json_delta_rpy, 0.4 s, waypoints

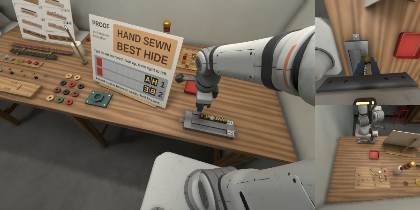R 337 94 77, 2 -11 -99, 99 11 1, 17. Base. Camera -9 170 541, 54 16 -83, 29 -96 0

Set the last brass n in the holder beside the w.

{"arm": {"position": {"x": -15.1, "y": 1.9, "z": -18.8}, "rotation": {"roll": 0.4, "pitch": 0.6, "yaw": -2.8}, "grip": 0.09}}
